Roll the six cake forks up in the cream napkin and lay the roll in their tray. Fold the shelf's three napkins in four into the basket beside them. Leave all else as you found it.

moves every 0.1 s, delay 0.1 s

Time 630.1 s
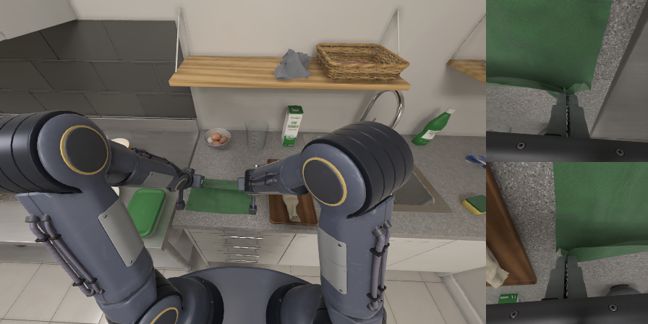C548 R510653355499585552400500498002e534539285 L452653359506585552401500512002e444536288 E503548

R499511482502500500500 L500511483
R500512482 L500511484501500500500
R500513482 L499512484
R500513483501500500500e439529465 L499513485501500500500
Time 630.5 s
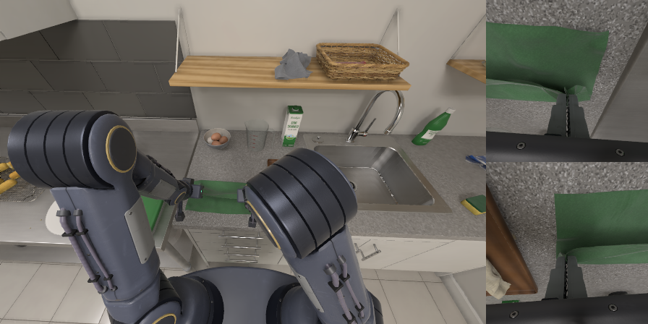C548 R510658348498584554400500497002e516542276 L452658353506584554401500512002e452537290 E503548

R500513484e444534466 L499513485502500500500
R500513485502500500500e457532473 L500513486
R500513486e467528480 L501513487501500500500
R501508492e481518488 L501508492
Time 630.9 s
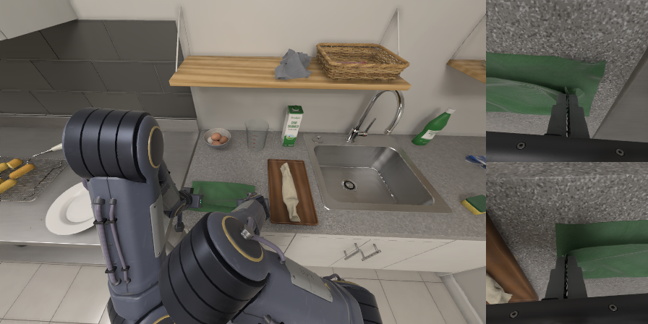C548 R510664342499583556400500497002e494555262 L452664347506583555401500512002e460539295 E503548

Re494506497
hold
hold
hold
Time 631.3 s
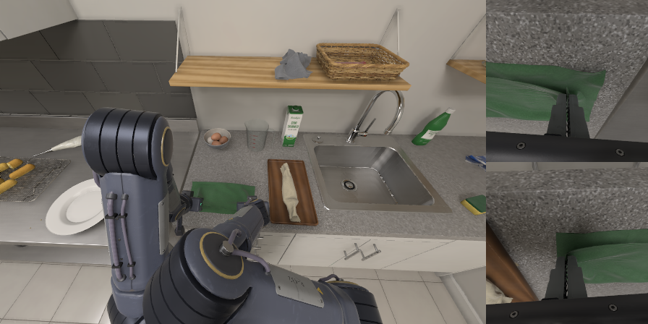C548 R509666341498583556400500497002e489559259 L452665346506583555401500512002e462541298 E503548

R500503495501500500500 L500503496
R500506492 L500506494501500500500
R500507490 L499507492
R500506491501501500500 L499506493501500500500
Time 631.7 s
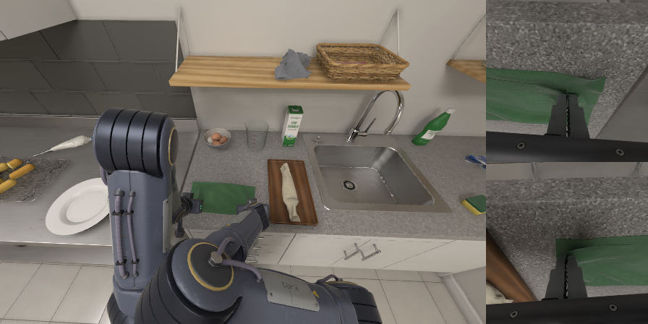C548 R509667339498583556400500497002e486562257 L452667344506583556401500512002e464543300 E503548

R500507491 L499506493
R500506491501500500500 L500506493501500500500
R500504494 L501504495
L501501498
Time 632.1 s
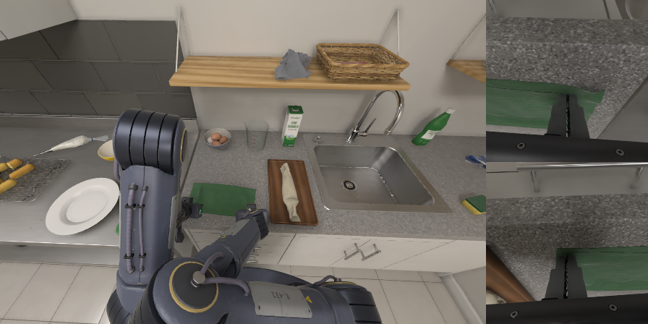C548 R509670335499582558400500498002e482567253 L451670342506582557401500512002e466546304 E503548

hold
hold
R501501499499500500510 L500500499500500500510
R501501499499500500506 L501500499500500500506
R501501499500500500509 L501500499500500500509
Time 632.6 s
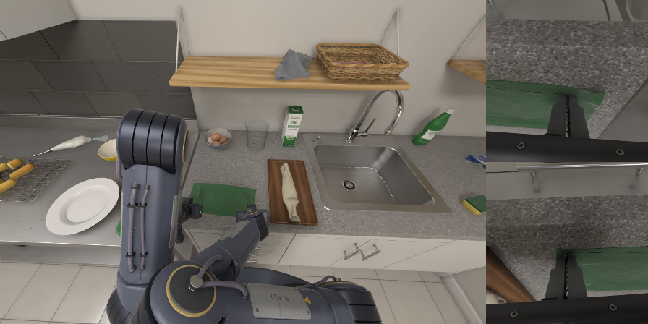C548 R509670335499582558400500498002e482568252 L451670342506582557401500512002e466546305 E503548

hold
hold
R500500499
hold
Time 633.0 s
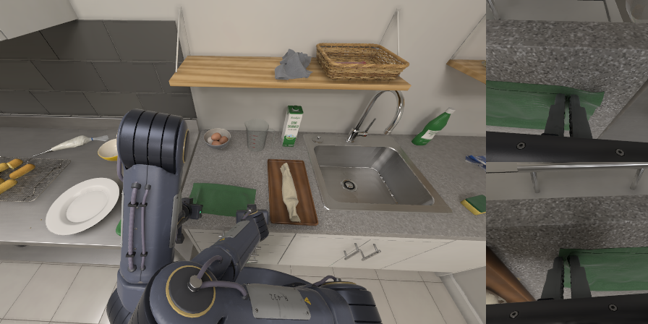C548 R509670335499582558400500498010e482569252 L451670342506582557401500512006e466546305 E503548

hold
R500500499500500500506 L501499499500500500506
hold
R500499499500500500506 L501498499500500500505
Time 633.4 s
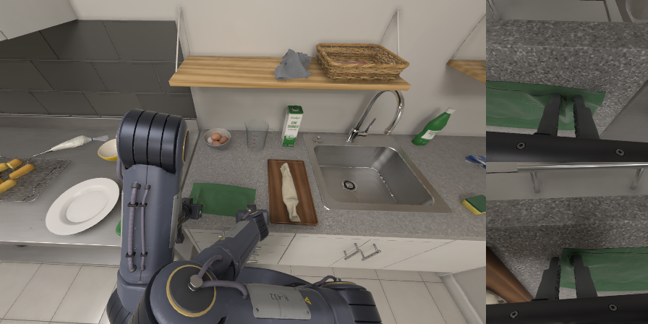C548 R509670335499582558400500498016e482568252 L451670342506582557401500511017e466546305 E503548

hold
R501499499 L500498499
R501497499499500500500 L500497499
R501494499 L500494499499500500500
